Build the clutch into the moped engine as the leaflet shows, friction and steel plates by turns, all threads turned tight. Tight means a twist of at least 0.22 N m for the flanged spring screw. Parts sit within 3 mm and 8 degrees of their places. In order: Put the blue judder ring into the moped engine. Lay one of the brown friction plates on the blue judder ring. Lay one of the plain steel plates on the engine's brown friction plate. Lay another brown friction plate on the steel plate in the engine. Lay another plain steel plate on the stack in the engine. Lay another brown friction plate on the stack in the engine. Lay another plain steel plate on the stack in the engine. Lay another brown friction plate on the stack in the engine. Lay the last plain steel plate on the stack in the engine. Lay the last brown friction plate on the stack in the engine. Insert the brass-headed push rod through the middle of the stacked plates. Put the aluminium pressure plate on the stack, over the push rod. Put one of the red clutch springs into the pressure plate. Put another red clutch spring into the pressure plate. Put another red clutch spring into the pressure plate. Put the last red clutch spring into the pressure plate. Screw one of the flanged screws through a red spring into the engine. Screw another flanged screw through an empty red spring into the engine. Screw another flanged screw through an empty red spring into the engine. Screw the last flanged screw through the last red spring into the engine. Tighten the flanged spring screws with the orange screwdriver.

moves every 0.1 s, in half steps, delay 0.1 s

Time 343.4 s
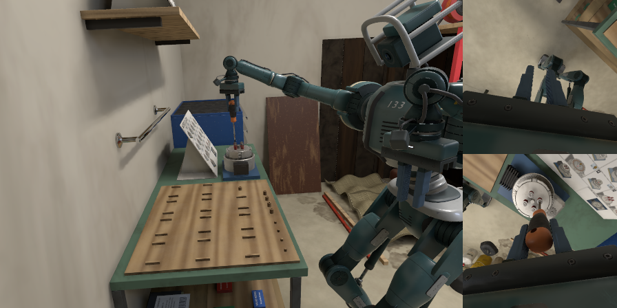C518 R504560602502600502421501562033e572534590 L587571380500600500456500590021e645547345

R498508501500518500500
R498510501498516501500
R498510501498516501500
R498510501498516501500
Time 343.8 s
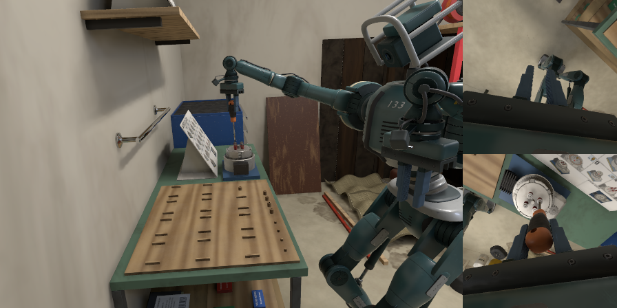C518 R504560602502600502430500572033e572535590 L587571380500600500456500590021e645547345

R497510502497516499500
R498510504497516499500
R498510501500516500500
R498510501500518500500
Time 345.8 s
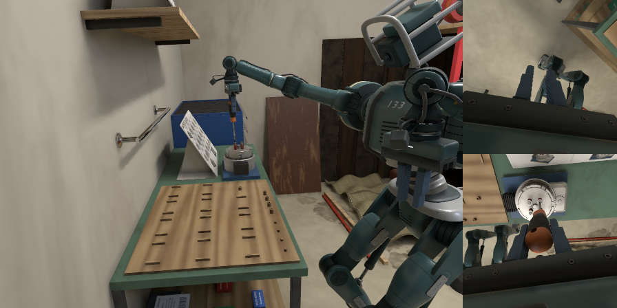C518 R504561602502600500483500599033e571535590 L587571380500600500456500590021e645547345

R498510501499518498500
R498510501499516498500
R498510501498516501500
R499510503498516501500
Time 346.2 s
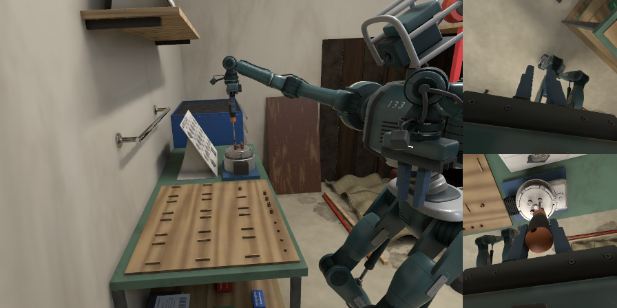C518 R504561602502600500494500600033e571535589 L587571380500600500456500590021e645547345

R498510501497516499500
R498510501497516499500
R498502501500500500500
hold
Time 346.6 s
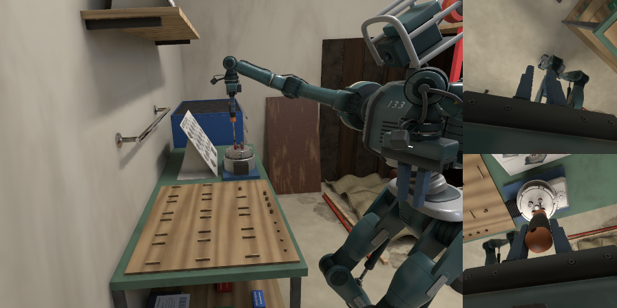C518 R504561602501600499503501600034e571536590 L587571380500600500456500590021e645547345

hold
hold
hold
R501498502502494499500
R504492502502488499500
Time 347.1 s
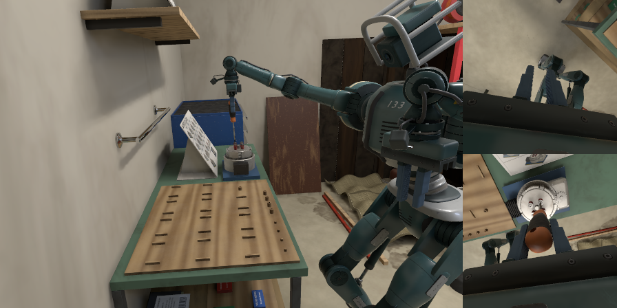C518 R504561603501600499501501600033e571536590 L587571380500600500456500590021e645547345

R518484503501478502500e520490518
R534480502501466502500e539488532
R543490502499460503500e551498541
R540500501501464502500
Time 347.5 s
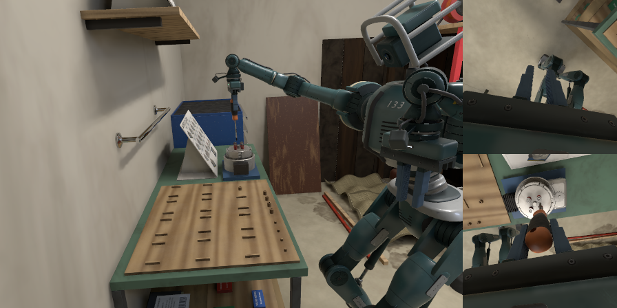C518 R507558603501600500485500599033e575534593 L587571380500600500456500590021e645547345

R526504500500478500500
hold
hold
hold
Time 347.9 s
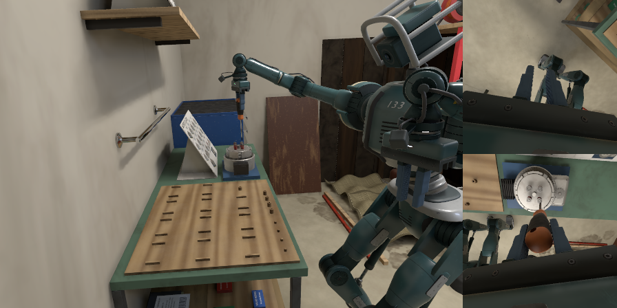C518 R513558603500600500468500595033e581535598 L587571380500600500456500590021e645547345

R500506500500504500500
R499516498500510500500
R499520498500514500500
R499516498500516500500
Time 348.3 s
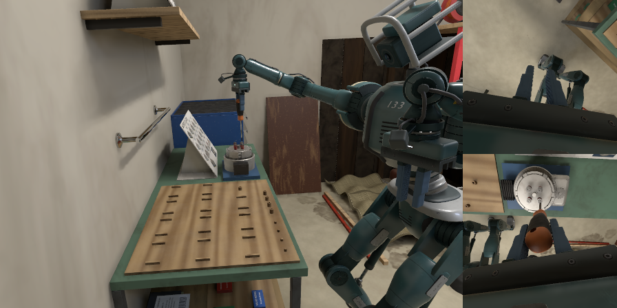C518 R513560603500600500471500596033e581536599 L587571380500600500456500590021e645547345

R500514500498518501500
R498514501497518499500
R497512502497516499500
R497510502499516498500
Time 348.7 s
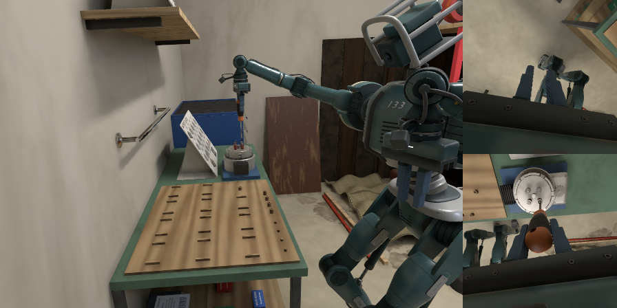C518 R513560603499600501483499598033e582537599 L587571380500600500456500590021e645547345

R498510501499516498500
R498510501499518498500
R498510501497518499500
R499506503500516500500
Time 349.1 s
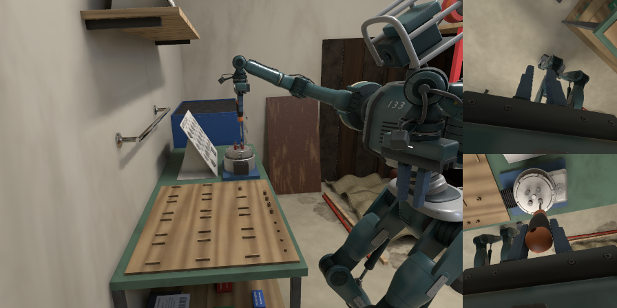C518 R512561603499600500496500600033e581537599 L587571380500600500456500590021e645547345

R501508502500516500500
R499508503502518499500
R498508501502518499500
R499510503501516497500
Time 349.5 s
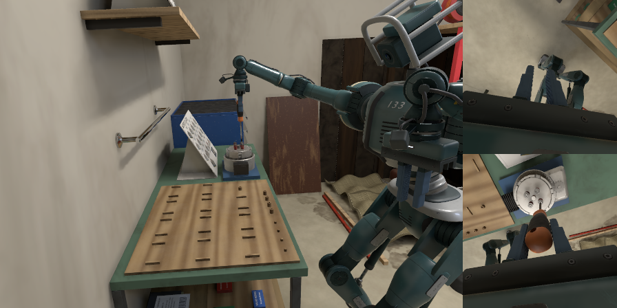C518 R513560603499600500506500600033e582537599 L587571380500600500456500590021e645547345

R499510503500516500500
R499510503500516500500
R499510503499516498500
R497510502501516497500
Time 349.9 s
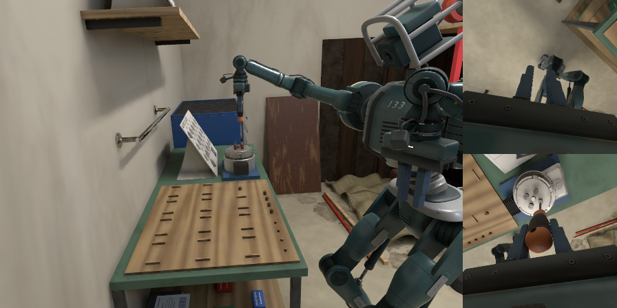C518 R513560603499600500518500598033e582537599 L587571380500600500456500590021e645547345

R498510501501518497500
R499510503500518500500
R499510503500516500500
R499510503500516500500
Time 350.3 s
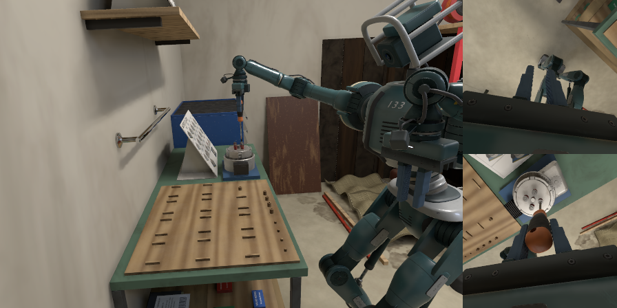C518 R512560603499600500530500595033e581537599 L587571380500600500456500590021e645547345

R498510504501516497500
R498510504499518498500
R499508503500518500500
R499510503500516500500
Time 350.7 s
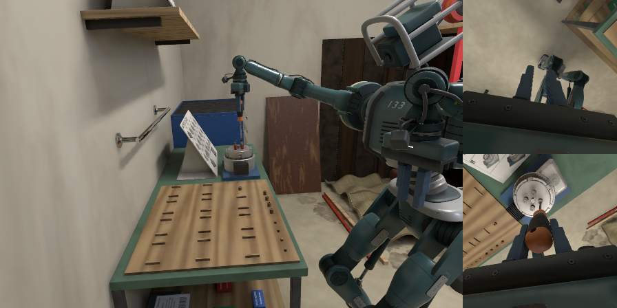C518 R512561603499600500541500591033e581537599 L587571380500600500456500590021e645547345

R499510503502516499500
R498510501502516499500
R498508504502516499500
R498510504499516498500
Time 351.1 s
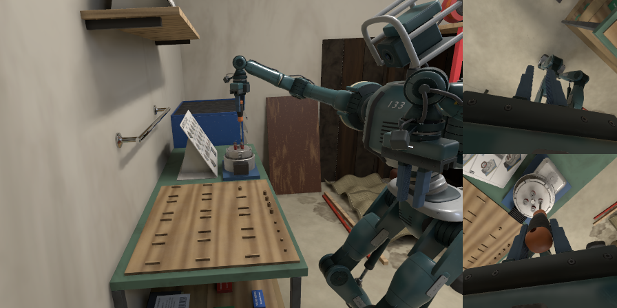C518 R512561603499600500553500585033e581538599 L587571380500600500456500590021e645547345

R499510503500518500500
R499510503502518499500
R499508503500516500500
R498510504500516500500
